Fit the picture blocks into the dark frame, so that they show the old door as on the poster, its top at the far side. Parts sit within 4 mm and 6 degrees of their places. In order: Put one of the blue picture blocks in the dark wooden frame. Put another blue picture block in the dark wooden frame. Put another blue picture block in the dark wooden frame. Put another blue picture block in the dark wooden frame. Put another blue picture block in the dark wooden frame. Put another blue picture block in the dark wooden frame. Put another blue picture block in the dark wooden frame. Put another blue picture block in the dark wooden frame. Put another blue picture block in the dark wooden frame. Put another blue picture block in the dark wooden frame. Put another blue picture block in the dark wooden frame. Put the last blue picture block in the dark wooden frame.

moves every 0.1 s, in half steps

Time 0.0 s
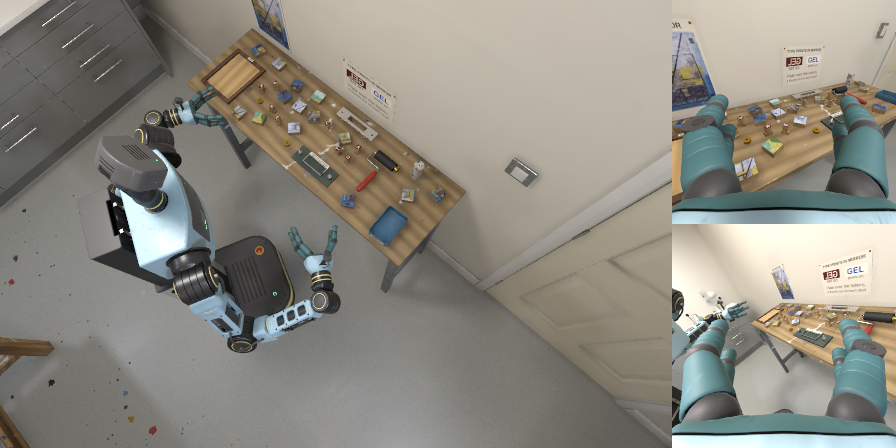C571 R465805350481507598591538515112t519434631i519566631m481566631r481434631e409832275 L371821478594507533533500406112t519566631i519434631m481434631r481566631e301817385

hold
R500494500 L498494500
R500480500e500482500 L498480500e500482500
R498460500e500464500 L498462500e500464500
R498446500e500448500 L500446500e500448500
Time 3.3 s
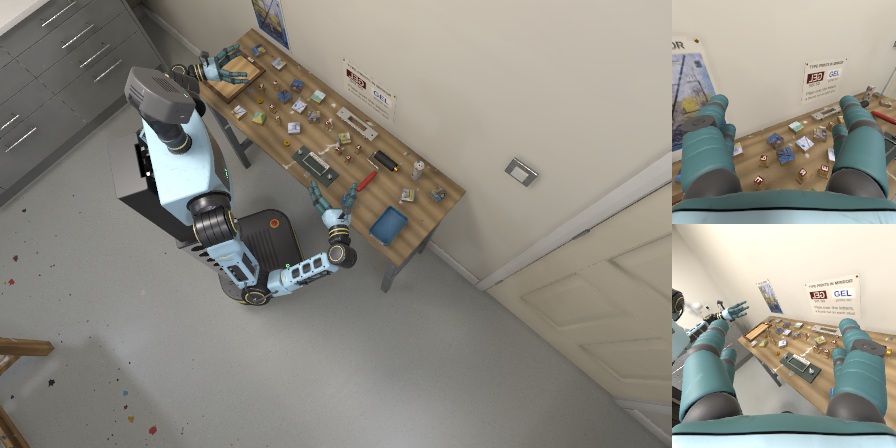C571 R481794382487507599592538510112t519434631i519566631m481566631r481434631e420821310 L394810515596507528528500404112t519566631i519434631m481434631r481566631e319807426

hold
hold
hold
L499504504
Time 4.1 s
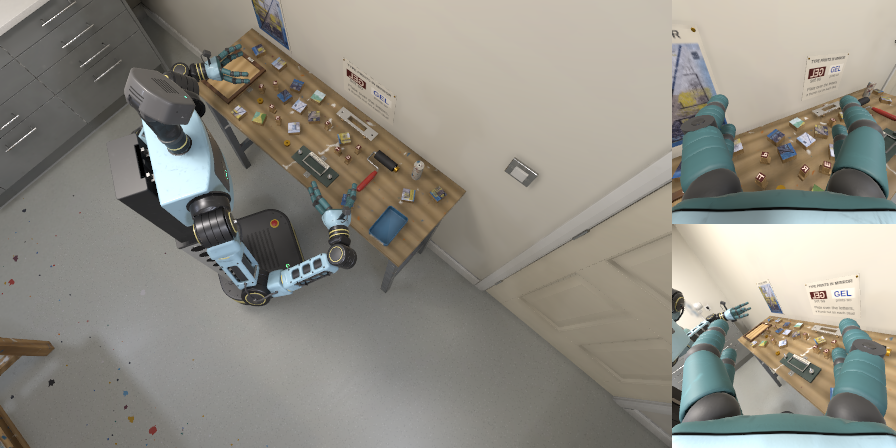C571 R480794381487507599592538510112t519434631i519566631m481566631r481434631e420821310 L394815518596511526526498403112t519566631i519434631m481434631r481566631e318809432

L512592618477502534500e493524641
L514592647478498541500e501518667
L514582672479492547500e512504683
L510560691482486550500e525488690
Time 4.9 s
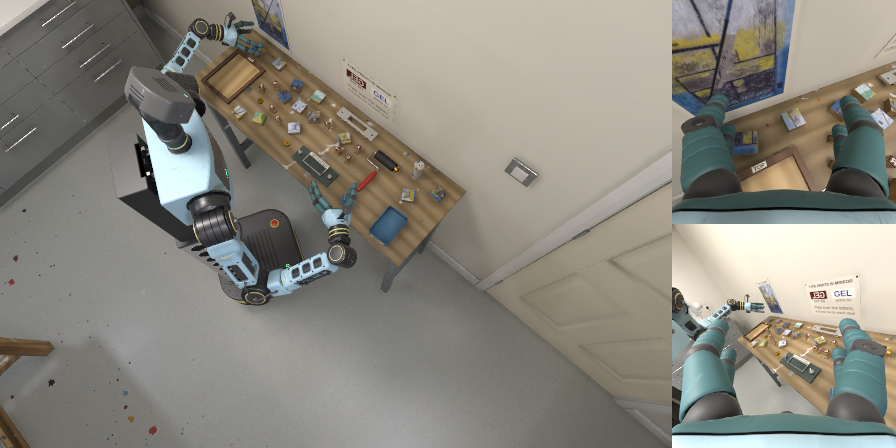C571 R481794382487507599592538510112t519434631i519566631m481566631r481434631e420821310 L397834569579555528537493408112t519566631i519434631m481434631r481566631e324807483

L487460620503474525500
L489466577505480517500
L492478541
hold
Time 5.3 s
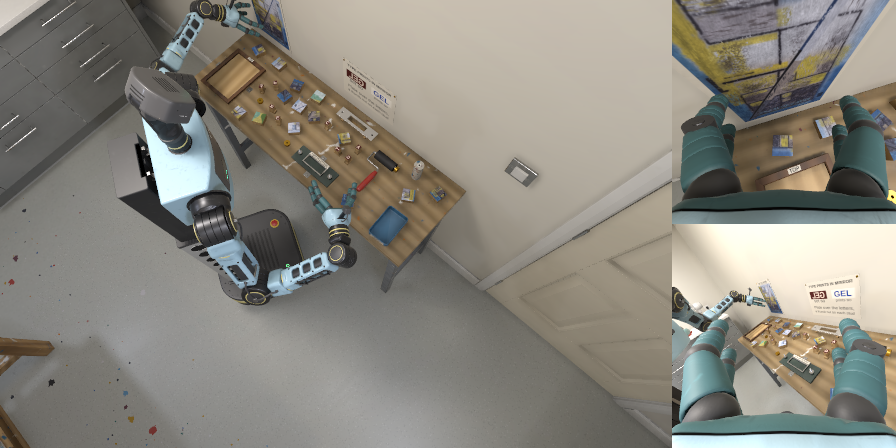C571 R481794382487507599592538510112t519434631i519566631m481566631r481434631e420821310 L395829586568563537548499412112t519566631i519434631m481434631r481566631e328801495

hold
hold
hold
hold
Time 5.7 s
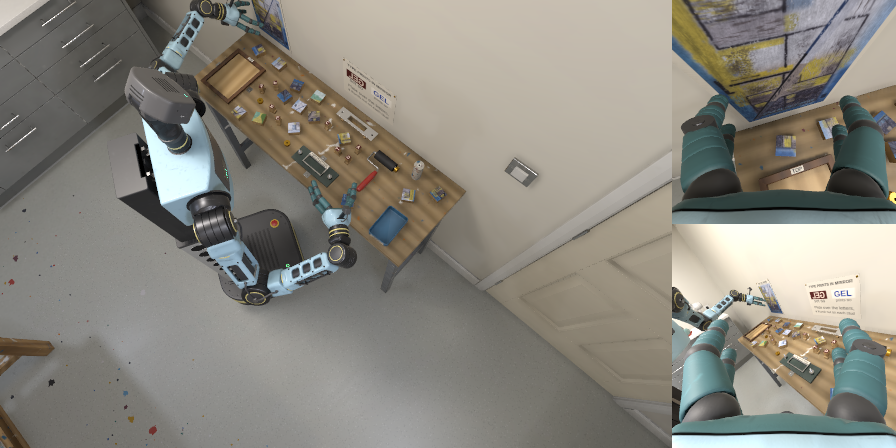C571 R481794382487507599592538510112t519434631i519566631m481566631r481434631e420821310 L395829586568563538549500413112t519566631i519434631m481434631r481566631e328801495

hold
L499496496
L497496495
hold
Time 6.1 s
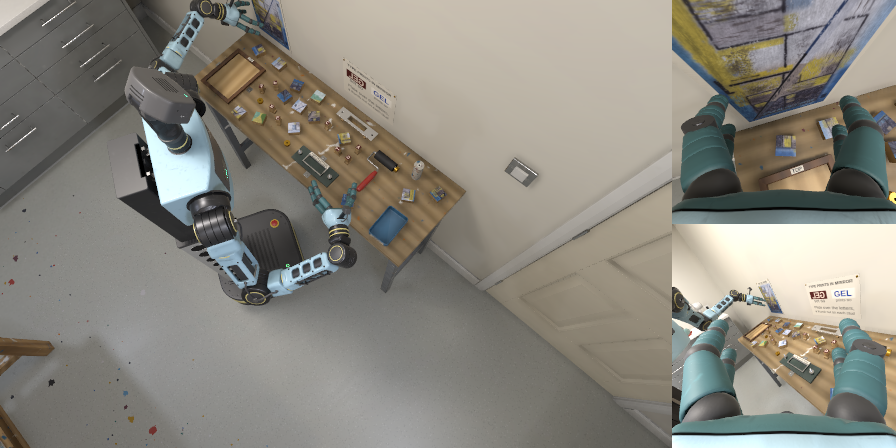C571 R481794382487507599592538510112t519434631i519566631m481566631r481434631e420821310 L395829586567563538549500413112t519566631i519434631m481434631r481566631e328801495

hold
hold
L499500496t500499500i500501500m500501500r500499500
L498512491t500497501i500504502m500504502r500496502
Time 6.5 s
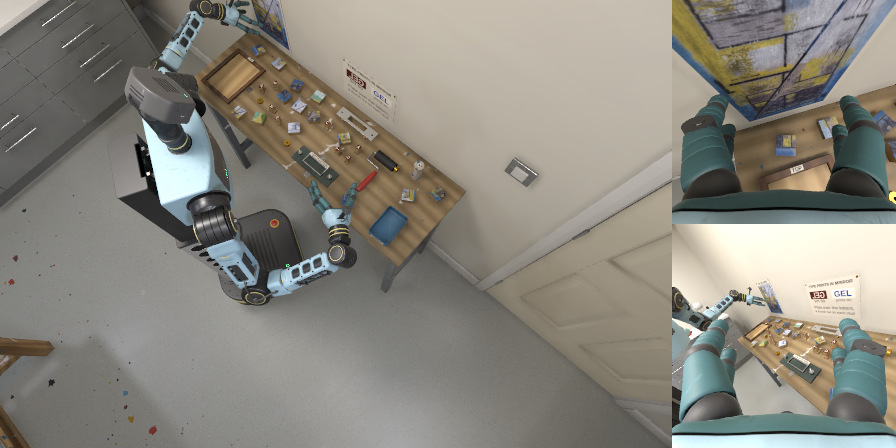C571 R481794382487507599592538510112t519434631i519566631m481566631r481434631e420821310 L395828586567563538549500413112t519566631i519434631m481434631r481566631e327801495

L496530487t500491503i500514504m500514504r500486504
L496554487t500497501i500505502m500505502r500495502
L496574491500500498500t500493502i500512503m500512503r500488503
L497584493t500503499i500494498m500494498r500506498
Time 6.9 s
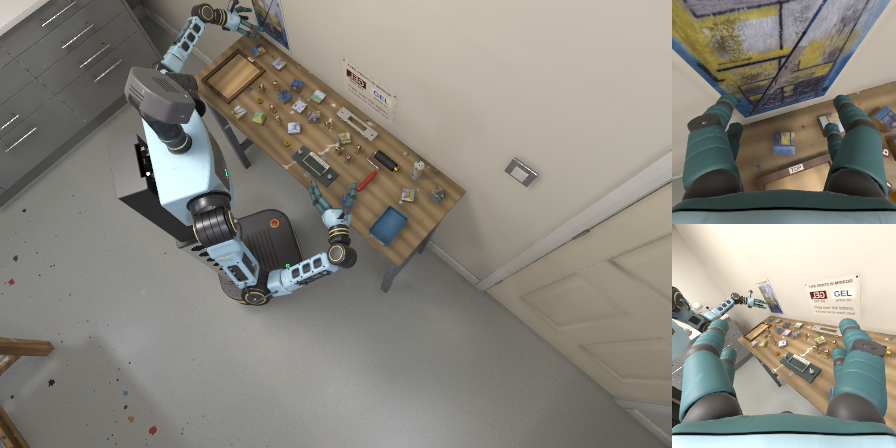C571 R481794382487507599592538510112t519434631i519566631m481566631r481434631e420821310 L394835585568563538549500413101t519560633i519443634m481443634r481557634e328803493

L497588495t500498500i500503500m500503500r500497500
L498580498t500493501i500511501m500511501r500489501
L498570498t500489502i500517503m500517503r500483503
L498546498t500503499i500496499m500496499r500504499
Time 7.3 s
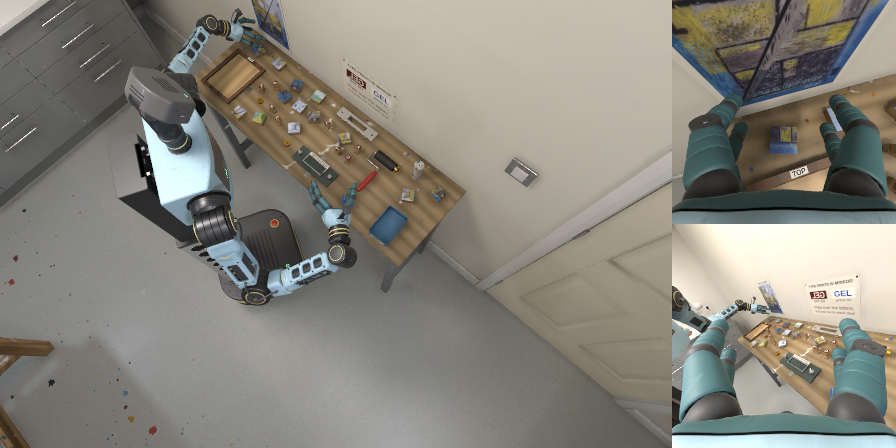C571 R481794382487507599592538510112t519434631i519566631m481566631r481434631e420821310 L394849584568562538549500413086t519554634i519451635m481451635r481549635e332807491

L498524498t500509497i500486496m500486496r500514496
L498508498
Lt500505498
hold
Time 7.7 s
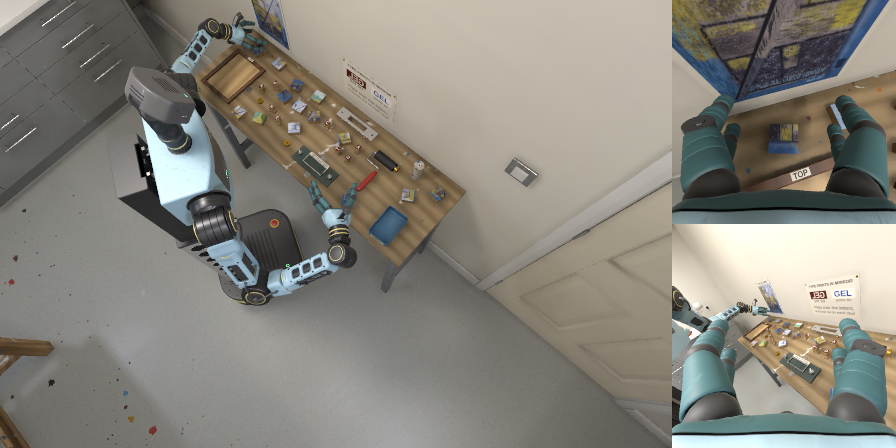C571 R481794382487507599592538510112t519434631i519566631m481566631r481434631e420821310 L394852584568563538549500413107t519562631i519439632m481439632r481561632e333808491

hold
hold
L499522496500502500500t500488500i500511500m500511500r500489500
L499546496500504502500
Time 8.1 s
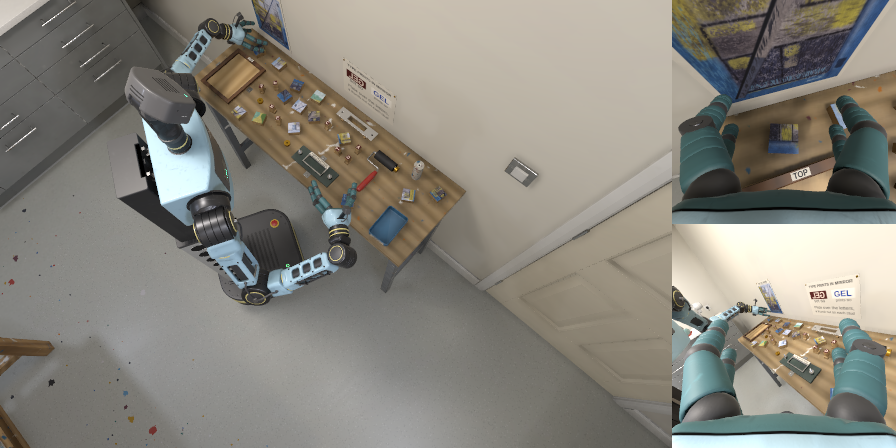C571 R481794382487507599592538510112t519434631i519566631m481566631r481434631e420821310 L394852584568563538549500413105t519561631i519439631m481439631r481561631e333808491

L499566496t500488500i500511500m500511500r500489500
L498568498t500489499i500510499m500510499r500490499
L498556498500502500500t500488500i500510500m500510500r500490500
L498538498t500488500i500511500m500511500r500489500
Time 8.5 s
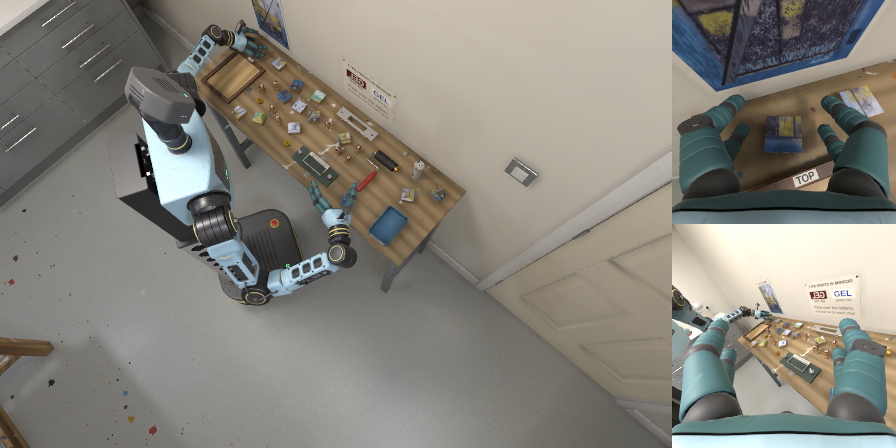C571 R481794382487507599592538510112t519434631i519566631m481566631r481434631e420821310 L394863584568563537547500412075t519544631i519453631m481453631r481547631e337811492

L498520498t500494500i500511500m500511500r500489500
L498508498t500496500i500504500m500504500r500496500
Li500504500m500504500r500496500
Lt500496500i500504500m500504500r500497500
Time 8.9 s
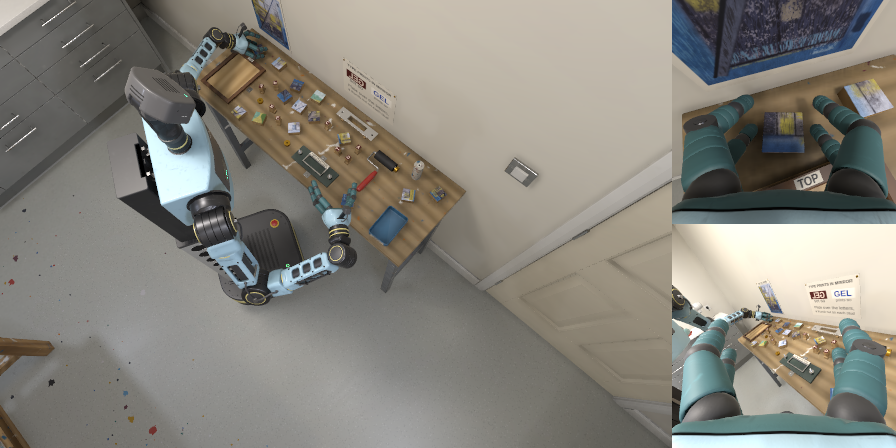C571 R481794382487507599592538510112t519434631i519566631m481566631r481434631e420821310 L394865584569563536547500412060t519537631i519461631m481461631r481539631e339811492

Lt500493499i500510499m500510499r500490499
Lt500498500i500503500m500503500r500497500
Lm500511500r500488500
Lm500510500r500490500
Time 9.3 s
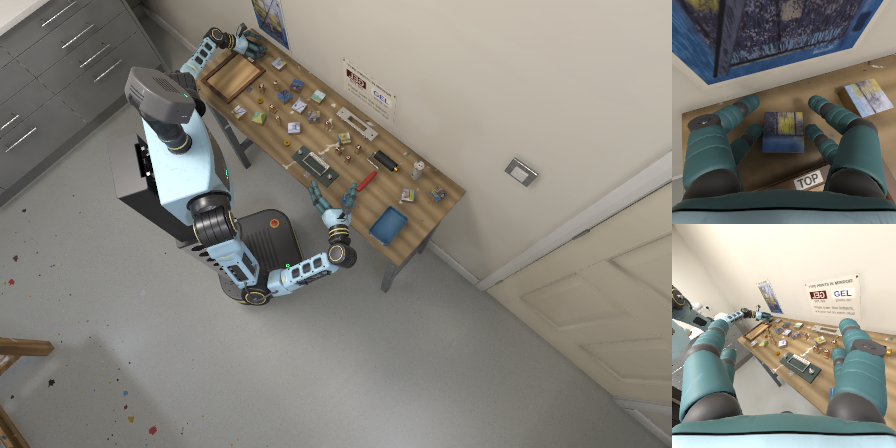C571 R481794382487507599592538510112t519434631i519566631m481566631r481434631e420821310 L394866584568563536547500412051t519533631i519466631m481467631r481533631e339811492

Lm500515497r500485497
Lm500515497r500485497
hold
hold
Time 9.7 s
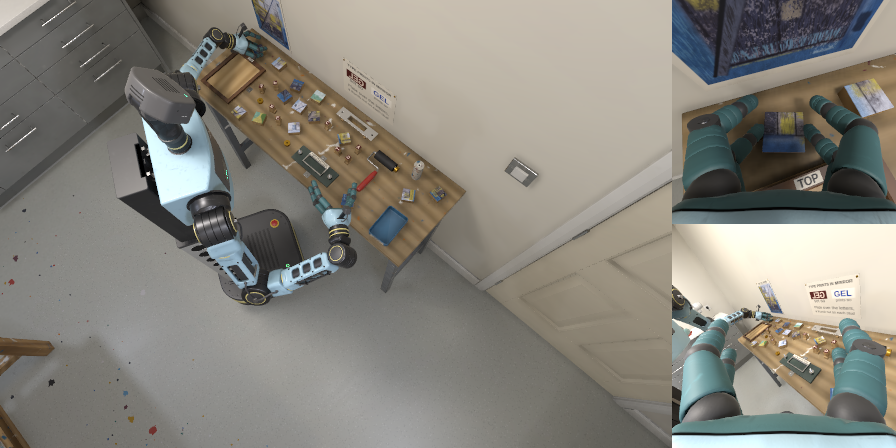C571 R481794382487507599592538510112t519434631i519566631m481566631r481434631e420821310 L394866584568563536547500412053t519534631i519465631m481470631r481530631e339811492

hold
hold
hold
hold
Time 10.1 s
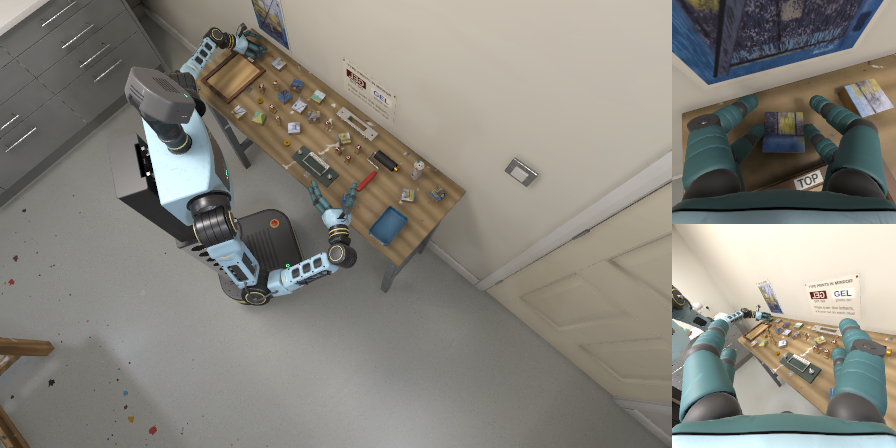C571 R481794382487507599592538510112t519434631i519566631m481566631r481434631e420821310 L394866584568563536547500412053t519534631i519465631m481470631r481530631e339811492

R490516490497496504500 L498472498
R477536481494494511500 L496446499500498500500
R460566466490488520500 L486418499500492500500
R446588455488486528500 L473406501500484500500e442474485
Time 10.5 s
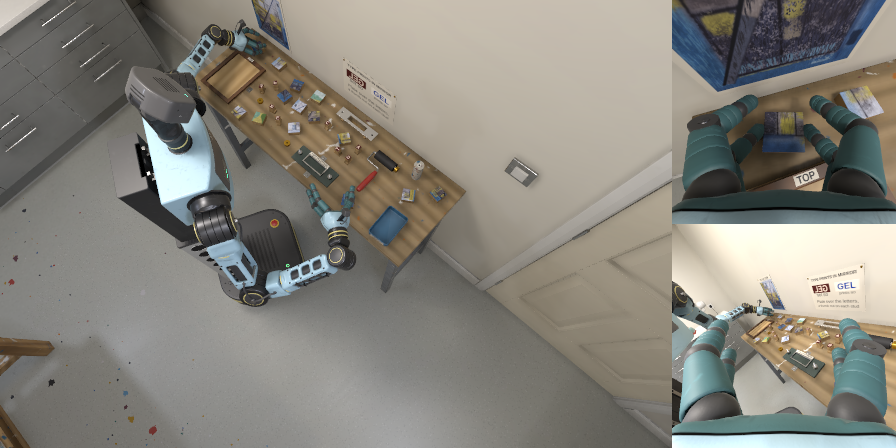C571 R478799380484509598590542511112t519434631i519566631m481566631r481434631e418821309 L394860584568563537548500412053t519534631i519465631m481470631r481530631e336810491

R435604445485484534500 L456414504500472500500
R434612442487486536500 L444430506502462500500
R436616443487490538500 L435456508502456500500
R441620446487494538500 L429474509502452500500
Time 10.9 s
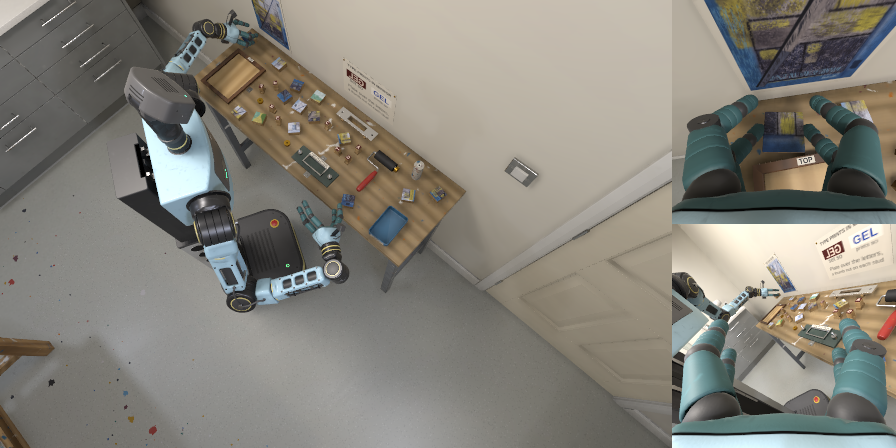C571 R468816371475511596579559514112t519434631i519566631m481566631r481434631e408820305 L386848586560564549563500422053t519534631i519465631m481470631r481530631e327807487

R448626451487502536500 L427488510500450498500
R455632457485508534500 L427494510500450498500
R462638464484514532500 L427498510500450498500
R469640472483520527500 L427498510502450500500
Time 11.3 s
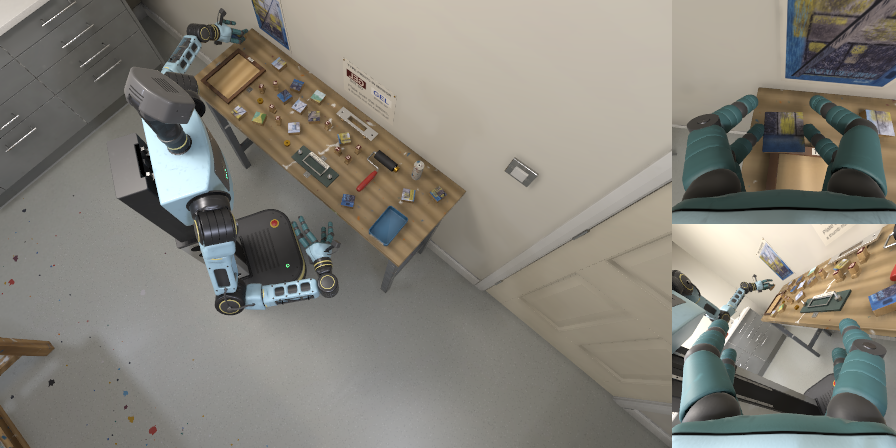C571 R461836364475513596567574507112t519434631i519566631m481566631r481434631e399819303 L374847588545563563581500442053t519534631i519465631m481470631r481530631e323808481

R475642481479522523500 L427500510502450500500
R480642488478524518500 L427498510502450500500
R482642497475524512500 L427500510500450500500e517526477
R484644501474526509500 L427500510500450500500e522526482
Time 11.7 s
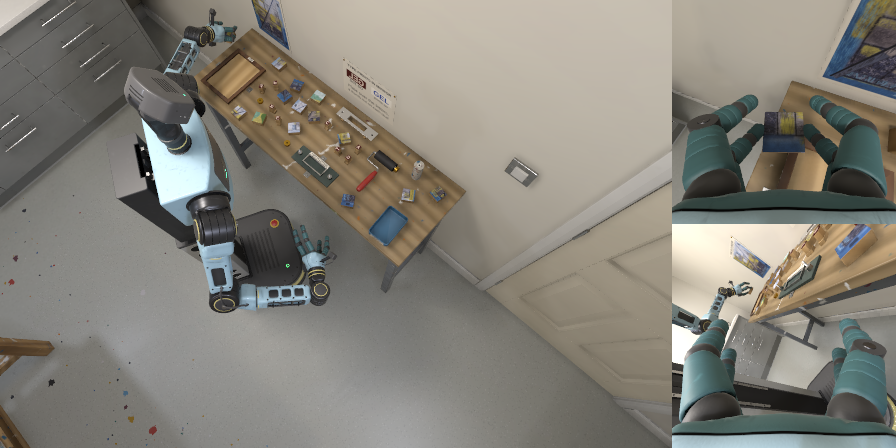C571 R458858362485521597558581491112t519434631i519566631m481566631r481434631e394820305 L362846590527563573594500465053t519534631i519465631m481470631r481530631e325812476

R484644509473524505500 L427500510500448502500e527526487
R483642515471522503500 L429500511500448502500
R483640525469520500500 L427500508500448502500
R484638532468518498500 L429500509500450500500
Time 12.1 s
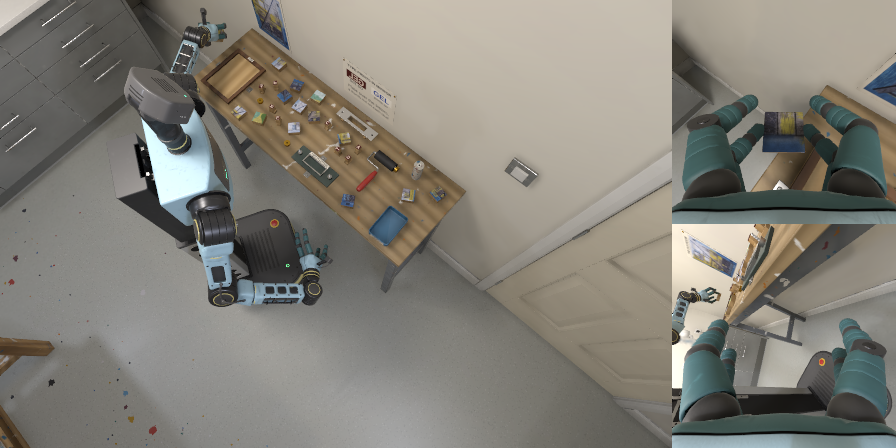C571 R455881364497534594554580473112t519434631i519566631m481566631r481434631e392823310 L350847592506563577600500492053t519534631i519465631m481470631r481530631e329816475

R484634542466514496500 L427500508500450500500
R485628548467510492500 L429500511500450500500
R487602544471508492500 L429500511500450502500
R491574537479504494500 L429500511500450502500
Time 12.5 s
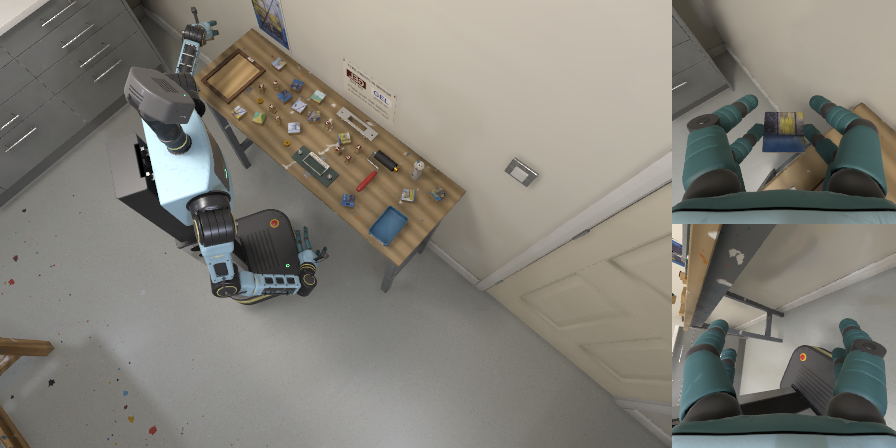C571 R453902371504549587554572457112t519434631i519566631m481566631r481434631e393826318 L338847593486563576598500519053t519534631i519465631m481470631r481530631e335819476

R494542521487502495500 L429500509500450502500e533502529
L429498509500448500500e530496534
R500506502 L429498509500448500500
L427500508500448500500
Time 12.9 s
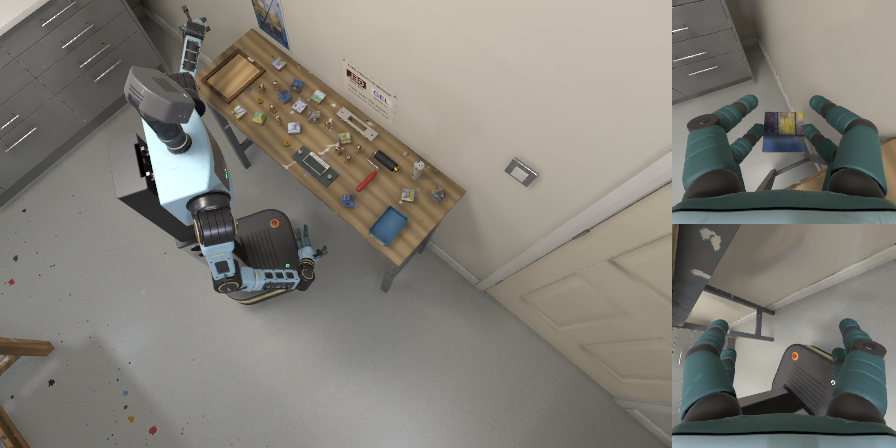C571 R453907374506554584555569452112t519434631i519566631m481566631r481434631e393827320 L326847595466563570590500545053t519534631i519465631m481470631r481530631e340819480

L427506510500450502500
L429512509500450502500
L440530507500456502500
L452544505500464500500
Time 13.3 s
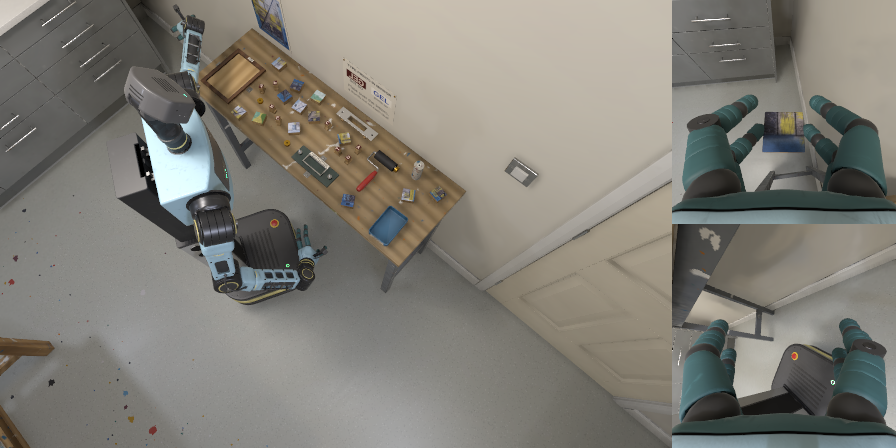C571 R453907374506554584555569452112t519434631i519566631m481566631r481434631e393827320 L314849596448563558575500567053t519534631i519465631m481470631r481530631e344817488

L469540502
hold
hold
hold
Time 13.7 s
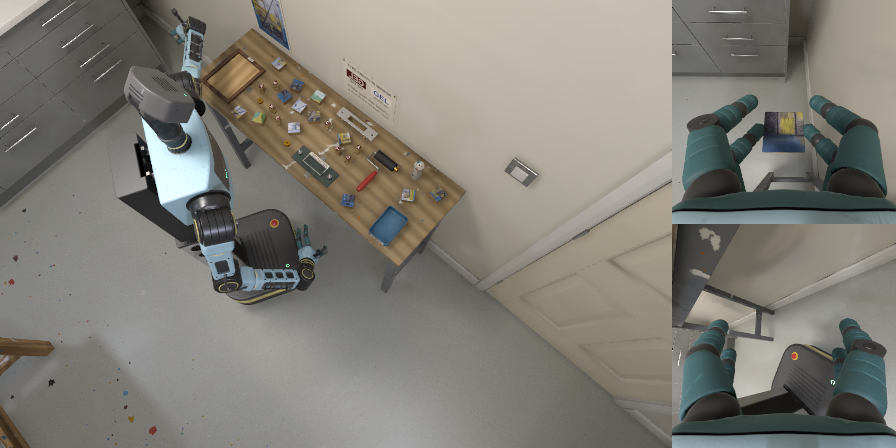C571 R453907374506554584555569452112t519434631i519566631m481566631r481434631e393827320 L310854597443563553568500573053t519534631i519465631m481470631r481530631e346815491

hold
hold
hold
hold
